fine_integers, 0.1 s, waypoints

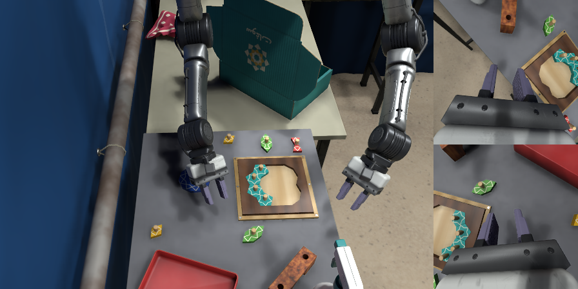R 435 -134 83, 61 28 -74, 42 -91 0, 32. L 484 201 123, 42 -48 -77, -75 -66 0, 32. Base. Camera 1063 -152 997, -66 2 -75, 3 100 0
43494,-13435,8311,-27239,-5918,-10618,3239,48400,20140,12295,24738,-11156,8993,3204,0,0,0

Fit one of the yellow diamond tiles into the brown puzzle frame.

44253,-17625,8011,-28088,-3827,-10955,3239,48366,20128,12301,24707,-11228,8893,3204,-17,3,0
